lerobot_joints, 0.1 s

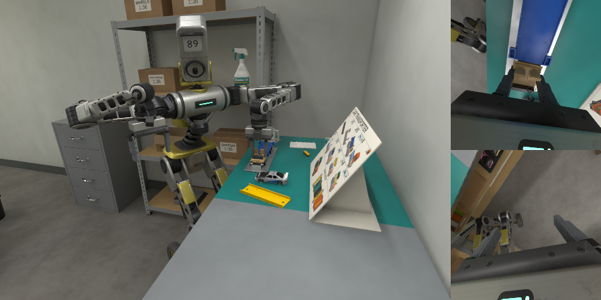R joints 148 86 -125 125 106 -106 40, 302 -355 969, 0 0 -100, 0 -100 0, 110. L joints 96 35 -96 116 -87 86 25, 371 94 862, 0 0 -100, 83 56 0, 45. Torso joints 311. Base. Camera 1128 -631 1294, -76 54 -37, 60 80 -4
{"right_j1.pos": 147.6, "right_j2.pos": 85.8, "right_j3.pos": -124.8, "right_j4.pos": 125.1, "right_j5.pos": 106.4, "right_j6.pos": -106.3, "right_j7.pos": 40.3, "right_grip.pos": 100, "left_j1.pos": 95.9, "left_j2.pos": 34.6, "left_j3.pos": -95.5, "left_j4.pos": 115.8, "left_j5.pos": -86.6, "left_j6.pos": 85.9, "left_j7.pos": 24.9, "left_grip.pos": 41, "t1.pos": 311.4, "forward.pos": 0.0, "left.pos": 0.0, "turn_left.pos": 0.0}

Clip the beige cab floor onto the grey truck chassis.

{"right_j1.pos": 147.6, "right_j2.pos": 85.8, "right_j3.pos": -124.8, "right_j4.pos": 125.1, "right_j5.pos": 106.4, "right_j6.pos": -106.3, "right_j7.pos": 40.3, "right_grip.pos": 100, "left_j1.pos": 95.9, "left_j2.pos": 34.6, "left_j3.pos": -95.5, "left_j4.pos": 115.8, "left_j5.pos": -86.6, "left_j6.pos": 85.9, "left_j7.pos": 24.9, "left_grip.pos": 55, "t1.pos": 311.5, "forward.pos": 0.0, "left.pos": 0.0, "turn_left.pos": 0.0}
